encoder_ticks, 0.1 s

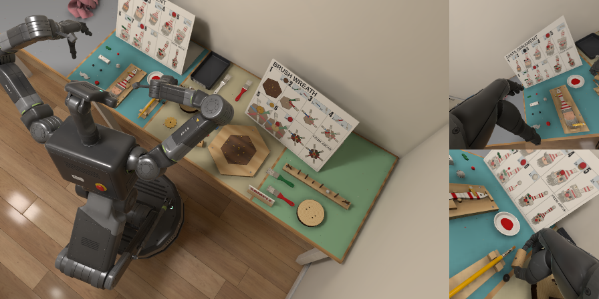R joints -44 144 62 127 66 -61 87, 481 -86 31, 0 0 -100, 98 20 0, 24, tips 15 19 124, 15 73 125, 6 44 66, -10 41 58, -21 41 53. L joints 146 49 -73 109 -80 108 -118, 417 202 321, 0 0 -100, -100 0 0, 96, tips 15 12 123, 21 -106 124, 4 -106 125, -13 -107 122, -28 -104 102. Torso joints 129. Base. Camera -224 -632 1419, 35 13 -93, 34 -94 0
1553,3685,2756,3496,2804,1349,3043,24,15,19,124,15,73,125,6,44,66,-10,41,58,-21,41,53,3713,2609,1216,3288,1138,3280,703,96,15,12,123,21,-106,124,4,-106,125,-13,-107,122,-28,-104,102,129,0,0,2048

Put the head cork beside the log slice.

1569,3683,2762,3493,2829,1347,3029,10,15,31,122,16,62,123,6,44,63,-10,41,57,-21,41,51,3713,2609,1216,3288,1138,3280,703,96,15,12,123,21,-106,124,4,-106,125,-13,-107,122,-28,-104,102,129,0,0,2048
